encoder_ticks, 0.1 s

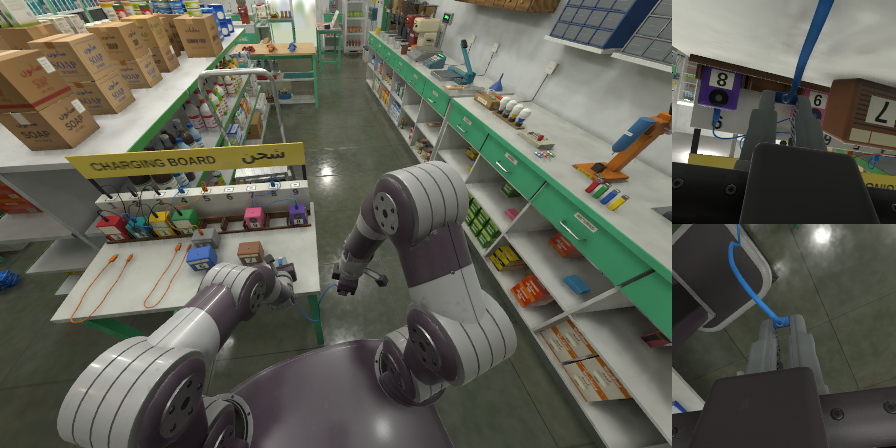R joints -6 -1 38 124 26 16 -82, 313 -135 125, 6 12 -99, 90 -44 0, 11. L joints -28 17 85 63 -148 48 -6, 516 45 52, 87 -2 -49, 0 100 -4, 16. Torso joints 706. Base. Camera 17 -23 780, 64 -19 -74, -29 -96 0
1976,2040,2484,3461,2344,2224,1109,11,1728,2238,3020,2767,364,2596,1981,16,706,0,0,2048

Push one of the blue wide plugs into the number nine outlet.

1975,2042,2482,3461,2342,2224,1112,0,1728,2174,3007,2815,532,2597,2037,0,706,0,0,2048
